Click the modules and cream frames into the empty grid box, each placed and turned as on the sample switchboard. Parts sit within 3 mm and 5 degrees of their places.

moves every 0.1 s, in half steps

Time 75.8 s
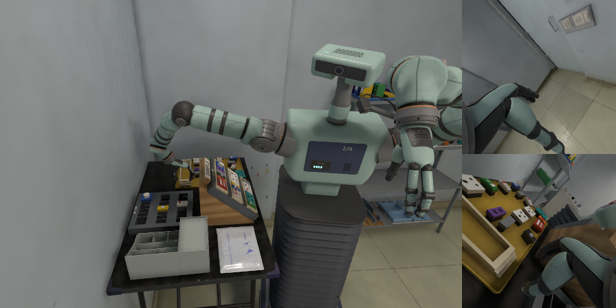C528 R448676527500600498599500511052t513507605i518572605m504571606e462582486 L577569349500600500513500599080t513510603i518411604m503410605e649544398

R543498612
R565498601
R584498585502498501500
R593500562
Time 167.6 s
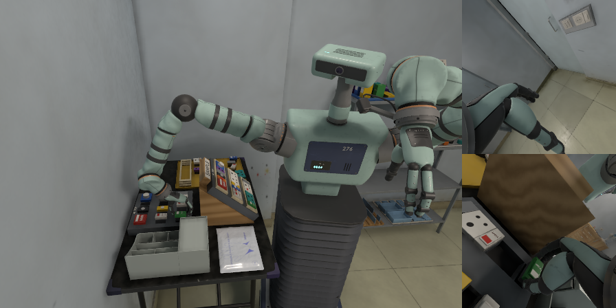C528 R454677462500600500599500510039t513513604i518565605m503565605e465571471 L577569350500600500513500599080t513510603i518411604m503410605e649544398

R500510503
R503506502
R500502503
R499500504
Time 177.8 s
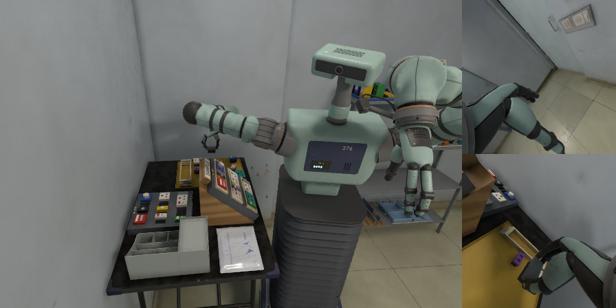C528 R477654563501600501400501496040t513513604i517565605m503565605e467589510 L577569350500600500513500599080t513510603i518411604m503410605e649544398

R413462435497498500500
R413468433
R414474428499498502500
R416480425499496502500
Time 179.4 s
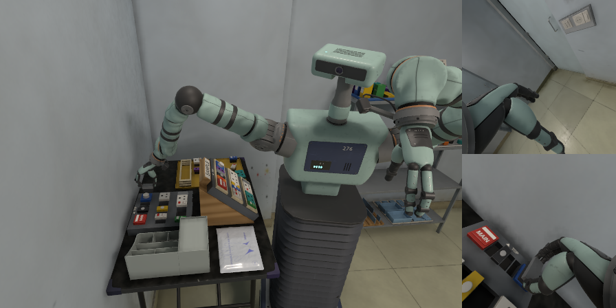C528 R415663490501600500400501491040t513513604i517565605m503565605e470562465 L577569349500600500513500599080t513510603i518411604m503410605e649544398

R475550444
R484546461
R494526481499498502500
hold
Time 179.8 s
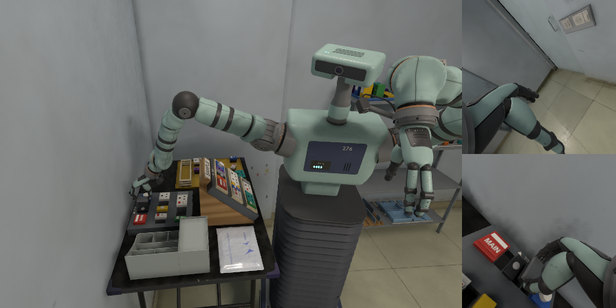C528 R411673481501600500401501490040t513513604i517565605m503565605e467567468 L577569350500600500513500599080t513510603i518411604m503410605e649544398

hold
hold
hold
hold
hold
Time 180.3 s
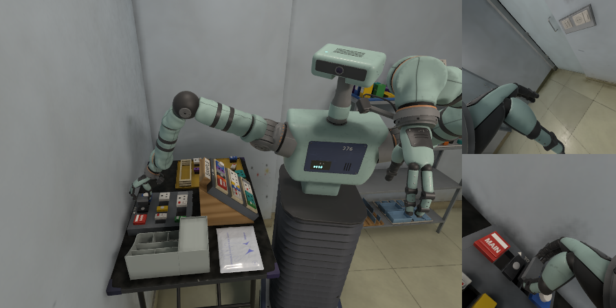C528 R411673481500600500401500490040t513513604i517565605m503565605e467567468 L577569350500600500513500599080t513510603i518411604m503410605e649544398

hold
hold
hold
R500496503
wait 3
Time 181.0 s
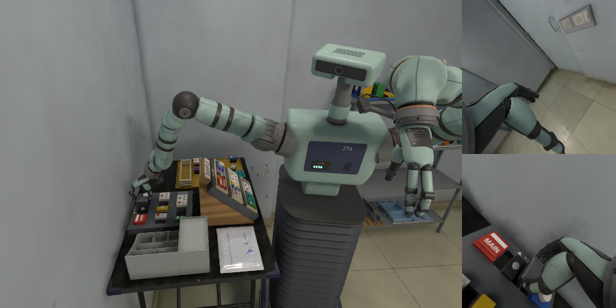C528 R411673481500600500401500490040t513513604i517565605m503565605e467567468 L577569350500600500513500599080t513510603i518411604m503410605e649544398

R503504500506500499500t500522496i500485498
R501514498510502500500
R502516501
R502514501501500498500
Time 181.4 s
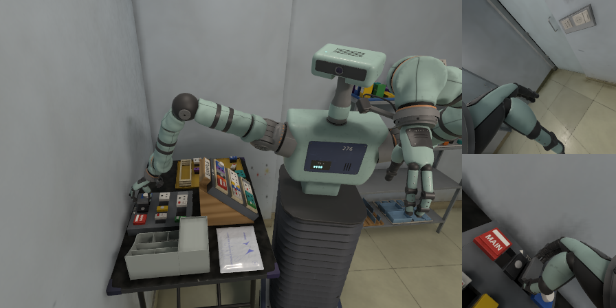C528 R411676481500600504400501491040t512512605i518564606m503565605e466569468 L577569349500600500513500599080t513510603i518411604m503410605e649544398

R502510501
R503506502
R504502501
R506500499
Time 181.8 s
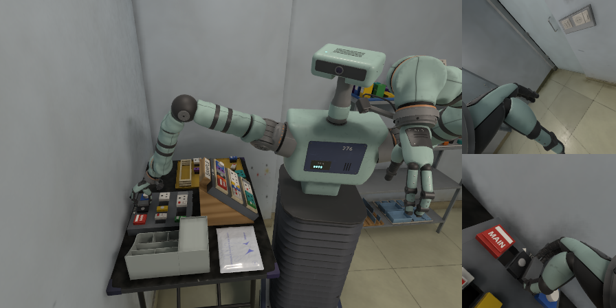C528 R411678481501600504400502490040t512513605i518564606m503565605e466570469 L577569350500600500513500599080t513510603i518411604m503410605e649544398

R500500503
R497502508t503522495m500491498
R499504504
R503506502
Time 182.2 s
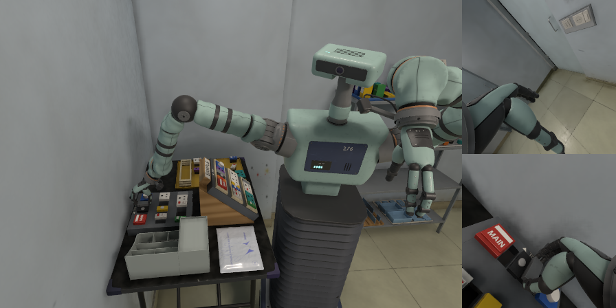C528 R411679481501600504400502491040t513512605i518564606m503565605e465571470 L577569349500600500513500599080t513510603i518411604m503410605e649544398

R504504501
R503502502
hold
hold
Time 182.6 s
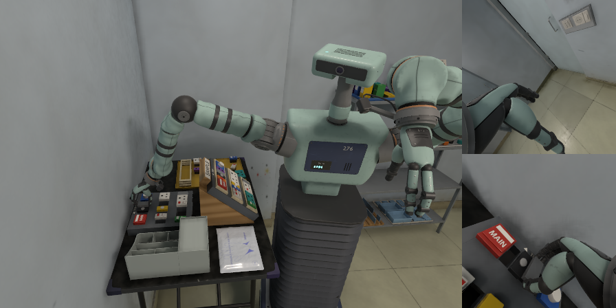C528 R411680481501600504400501490039t513513604i518564606m503565605e465571470 L577569350500600500513500599080t513510603i518411604m503410605e649544398

R502508504t502532490i500479494m501489496
R502514504t503535489i500477493m501488496
R502518504
R503516502
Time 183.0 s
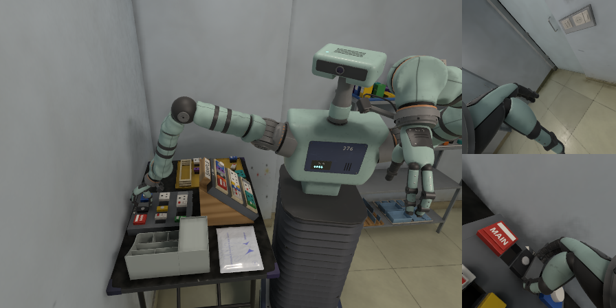C528 R411682481501600504400501491039t513512605i519563605m503564604e464573472 L578569350500600500513500599080t513510603i518411604m503410605e649544398

R503518502t503536488
R502522504
R500522503
hold
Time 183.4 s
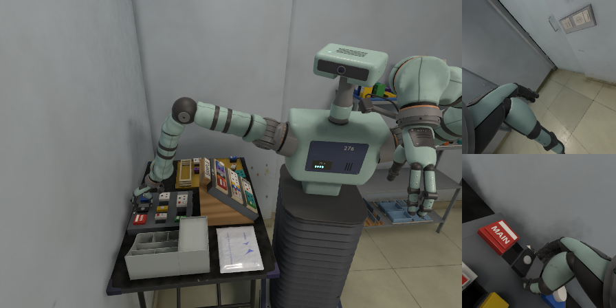C528 R411683481500600504400500491039t512512604i519563605m503564604e464574473 L578569350500600500513500599080t513510603i518411604m503410605e649544398

R502508504
R502498504
R500498503
R500498503
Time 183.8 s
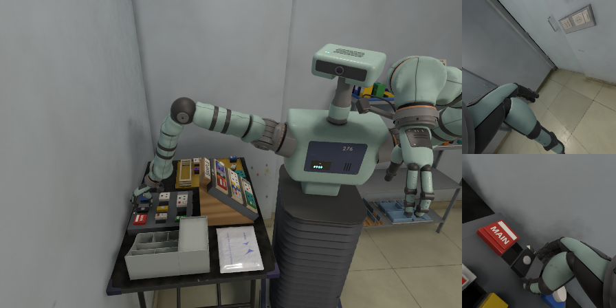C528 R411683481501600504400501491039t512512604i519563605m504564604e464574472 L577569349500600500513500599080t513510603i518411604m503410605e649544398

hold
hold
R503496502500500503500t502528493i498483496m500491498
Rt501510499i499494499m500497499
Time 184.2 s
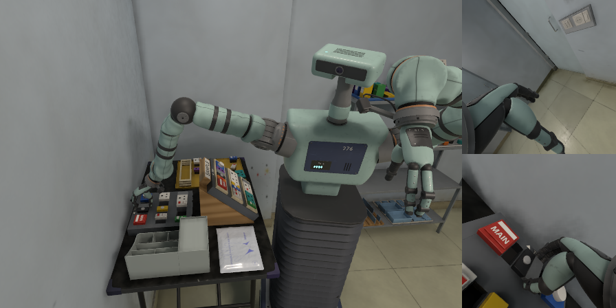C528 R411683481500600504400500491039t512512604i518564605m504565605e464573472 L577569350500600500513500599080t513510603i518411604m503410605e649544398

Rt500499500i501500500m500501500
R502494504t500499500i501501500
R503492502t500498500i501502500m500502500
R502492501t500498500i500502500m500502500
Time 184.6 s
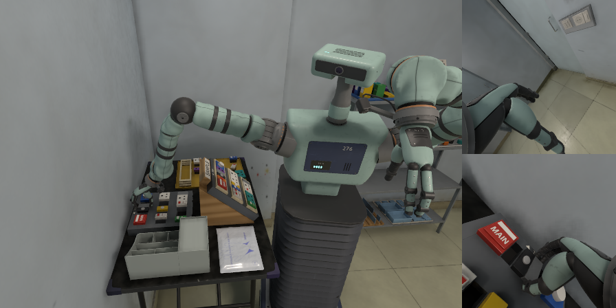C528 R411682481500600504400500491044t512510605i519566605m504567605e464573472 L577569350500600500513500599080t513510603i518411604m503410605e649544398

R502484501t500494499i500505500m500506500
R503474502t500493499i499508500m500507500
R503466502t500496500i499506500m500505500
R502464504t500499500
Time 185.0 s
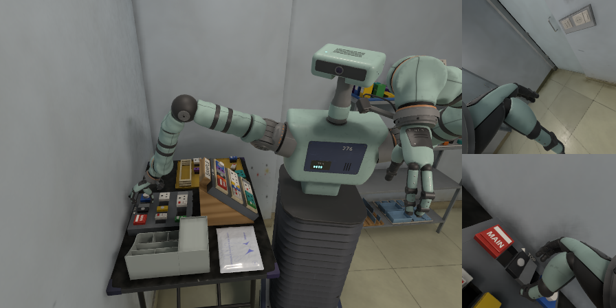C528 R411677481500600504400500491057t512504604i519573605m504573605e466570469 L577569350500600500513500599080t513510603i518411604m503410605e649544398

R500466520
R499468544i499500500
R500468570t500501500
R504466588500498503500
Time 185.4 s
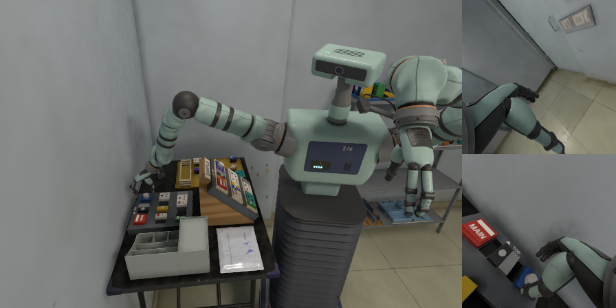C528 R411671492500600504400500490056t512505604i518573605m504573605e467567469 L577569350500600500513500599080t513510603i518411604m503410605e649544398

R513468602
R526470609500496500500
R541474608498492499500
R555478603498488499500
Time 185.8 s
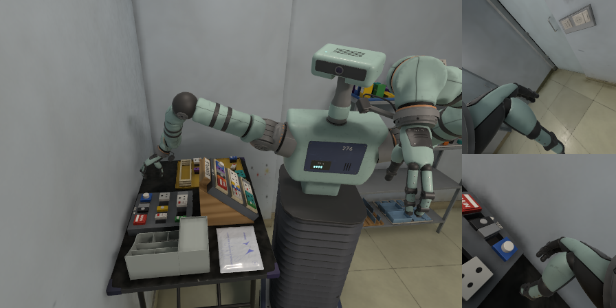C528 R417665515500600503401500485055t512505604i518573605m504573605e466570474 L577569350500600500513500599080t513510603i518411604m503410605e649544398

R568484596497482500500
R581490585497476500500
R593496572496470499500
R602498561496464499500
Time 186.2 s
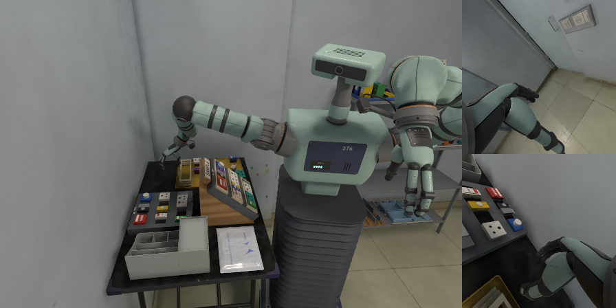C528 R436664533500600501406500466055t512505604i518573605m504573605e463576484 L577569350500600500513500599080t513510603i518411604m503410605e649544398

R607502550494458498500
R610506540494452495500
R613510532494448495500
R615512523494444495500
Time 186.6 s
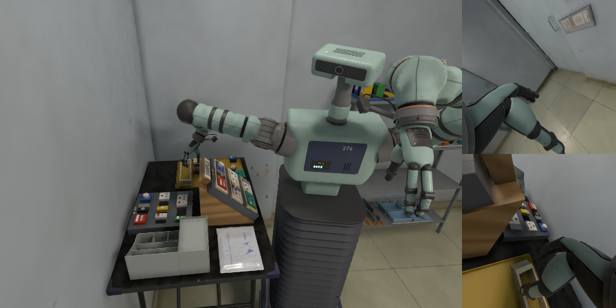C528 R460665541502600497425500434055t512505604i518573605m504573605e464583498 L577569350500600500513500599080t513510603i518411604m503410605e649544398

R615514516493440492500e512532554
R616516512493436492500e511536543
R615518506494434491500e511528536
R613520502496432489500e512516531
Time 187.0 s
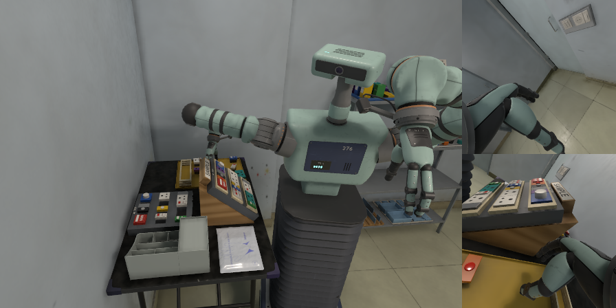C528 R482669543509600496457500410055t512505604i518573605m504573605e466590509 L577569350500600500513500599080t513510603i518411604m503410605e649544398

R606524499497432490500e507510518
R595528496499438492500e503516510
R575538496499450492500
R555546496500462493500
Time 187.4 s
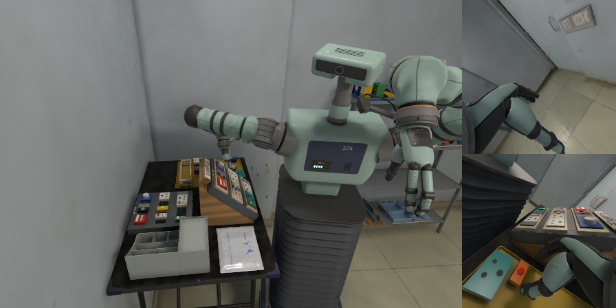C528 R504677543516599500504500400055t512505604i518573605m504573605e468593512 L577569350500600500513500599080t513510603i518411604m503410605e649544398

R528544499501478496500
R508534499
R500524500
R500518500
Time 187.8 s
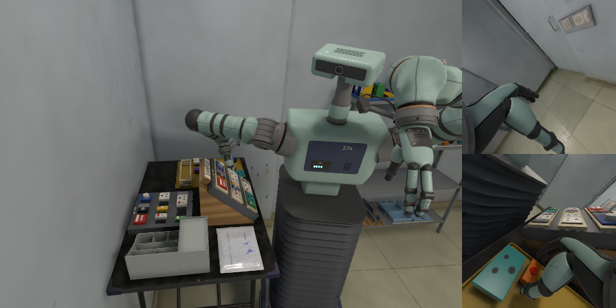C528 R506684543517598502510500400055t512505604i518573605m504573605e468598514 L577569350500600500513500599080t513510603i518411604m503410605e649544398

R502510501
hold
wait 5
R500498500t500506500i500494500m500495500
R501500498
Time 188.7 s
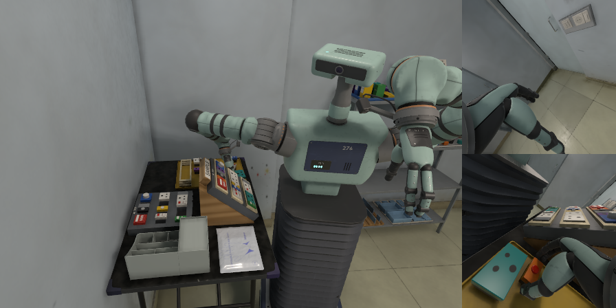C528 R506685543517598502510500400054t512506604i517572605m504572605e468599514 L577569350500600500513500599080t513510603i518411604m503410605e649544398

Rt500506500
Rt500505500i500495500m500495500
Rt500504500i500495500m500495500
Rt500499500i500500501
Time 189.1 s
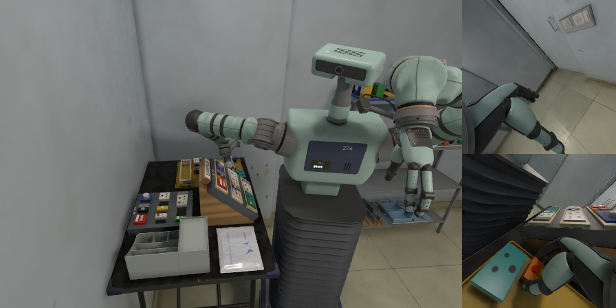C528 R506685542517598502510500400043t512511604i517566605m504566605e468599514 L577569350500600500513500599080t513510603i518411604m503410605e649544398

Rt501504500i500498500m500500501
Rt501513499i500493499m500498500
Rt502522497i500487498m500495499
R502496501t501523496i500486498m500493498
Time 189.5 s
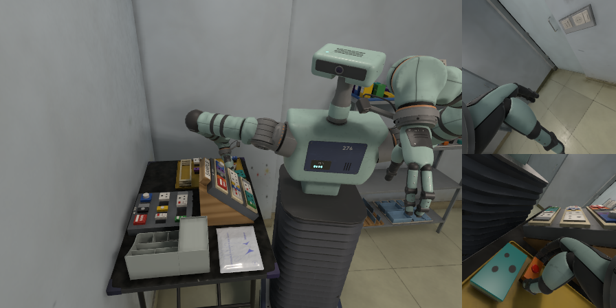C528 R506685542517598502510500400040t513513605i518566605m504566605e468599514 L577569350500600500513500599080t513510603i518411604m503410605e649544398

R502484501t501523495i500485497m500491498
R503472502i499484497
R503458502
R497450500499502502500
